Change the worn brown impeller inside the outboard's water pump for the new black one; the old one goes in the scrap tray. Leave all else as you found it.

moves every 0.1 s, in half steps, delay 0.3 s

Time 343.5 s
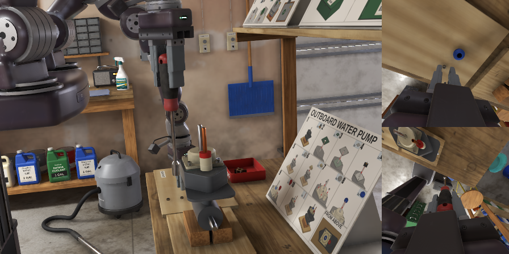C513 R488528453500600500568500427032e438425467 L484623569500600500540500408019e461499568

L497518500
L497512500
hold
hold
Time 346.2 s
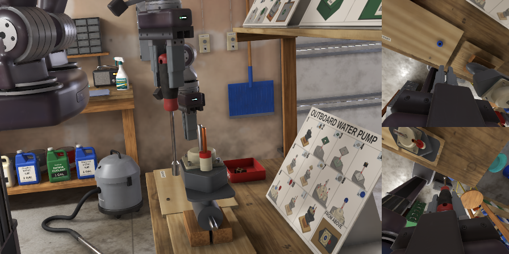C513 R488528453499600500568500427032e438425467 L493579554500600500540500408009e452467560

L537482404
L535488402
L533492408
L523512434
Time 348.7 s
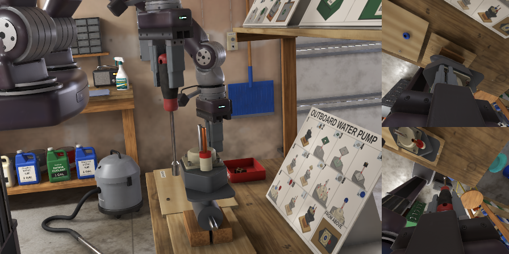C513 R488528453500600500568500427032e438425467 L508580517500600500540500408009e460477540

hold
hold
L496498502
hold
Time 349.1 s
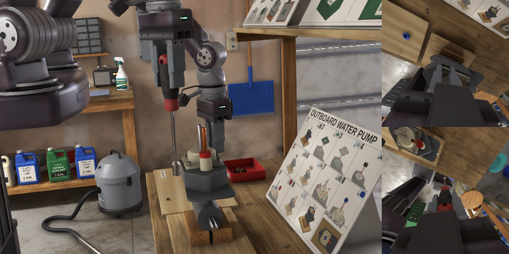C513 R488528453499600500569500427032e438425467 L508580517500600500540500408019e460477539

hold
hold
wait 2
L497498503
L496498505
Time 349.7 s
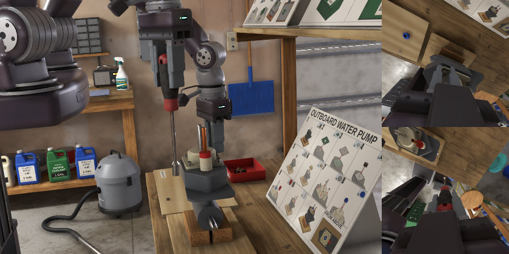C513 R488528453500600500568500427032e438425467 L508580517500600500540500408019e460477539

hold
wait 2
L496476502
L495456506
L483456525498504499500e478464518
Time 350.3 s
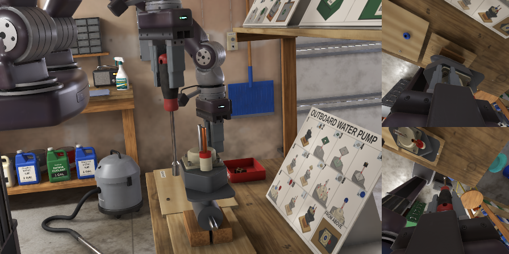C513 R488528453500600500568500427032e438425467 L507580518500600500540500408019e460477540

L467470548500510500500e472464531
L453484570500514500500e469466539
L446498585500516500500
L441508591502518501500
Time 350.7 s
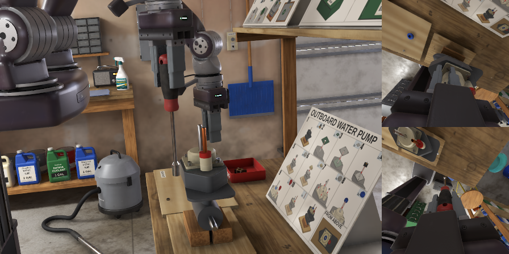C513 R488528453499600500569501427032e438425467 L505573521501600500538499407019e457472542

L440512590502518501500
L441520586502518501500
L440532583502520501500
L442550574502520501500
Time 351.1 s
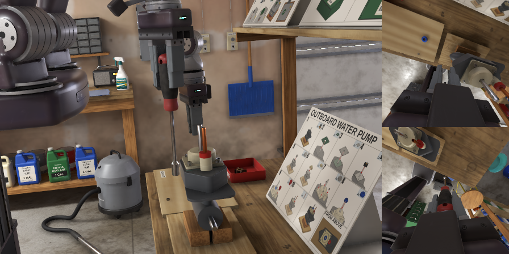C513 R488528453499600500568500427032e438425466 L495573538501600499526499404019e450465551

L444564566503520500500
L452578553503520500500
L456588544502520501500
L462592534502518501500
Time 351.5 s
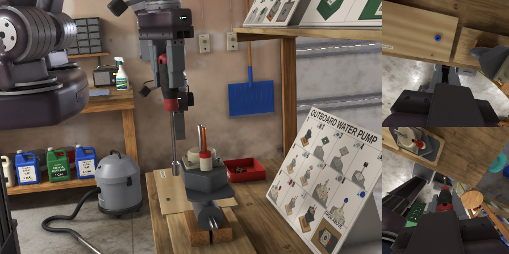C513 R488528453500600500568500427032e438425466 L483581554500600499513499401019e447464559

L463596529501518498500
L463596527501518498500
L468590523501516498500
L475578515501512498500
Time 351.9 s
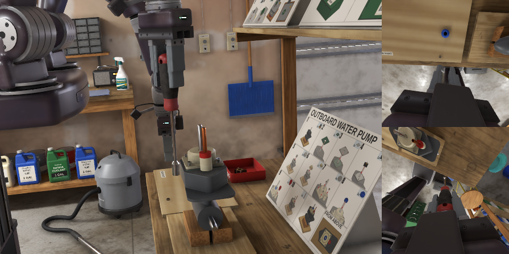C513 R488528453500600500568500427032e438425466 L475600563499600499499499400019e451475564

L485560509
L493540505
L499524502
L497510500
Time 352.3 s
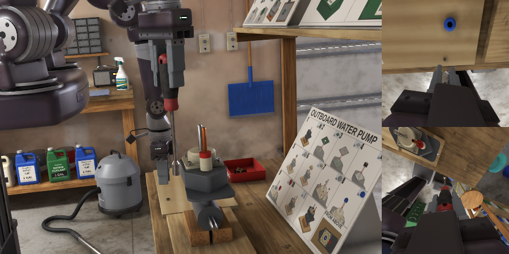C513 R488528454500600500569500427032e438425467 L469618567499600500489500401019e455491567

L497502500
hold
hold
hold
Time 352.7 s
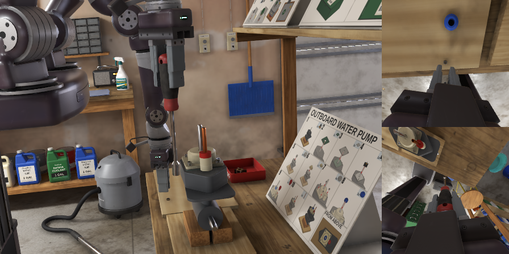C513 R488528453500600500568500427032e438425467 L469622567500600500489500401019e456497567

hold
L498500499
L498500499
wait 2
L499512502
L497526503
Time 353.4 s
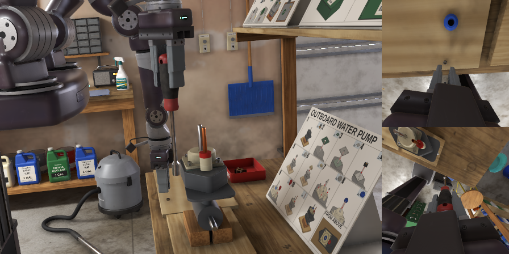C513 R488528453500600500569500427032e438425467 L469623567500600500489500401019e456497567

L496528502
L499524502
L499518502
L497512500
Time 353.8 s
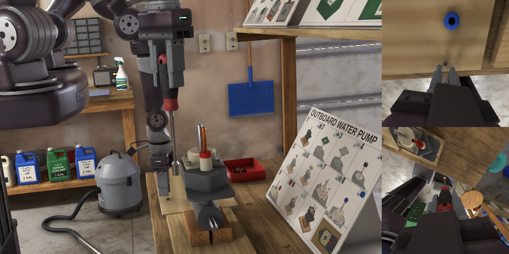C513 R488528453500600500568500427032e438425466 L469626567500600500489500401019e457500567

hold
L497502500
hold
L499500502500498500481
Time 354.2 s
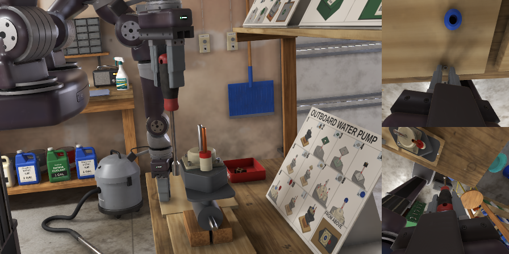C513 R488528453500600500568500427032e438425467 L469630567500600500489500401019e457504567

hold
L497498500
hold
hold
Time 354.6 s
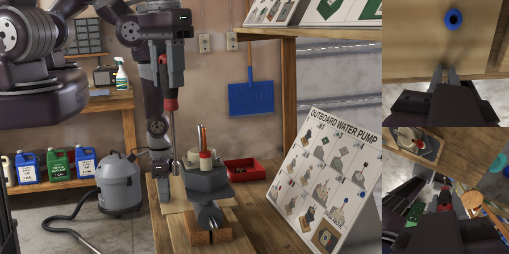C513 R488528453500600500568500427032e438425467 L469630567500600500490500401009e457504567

hold
L498476499
L498452499
L502426494
L504410488
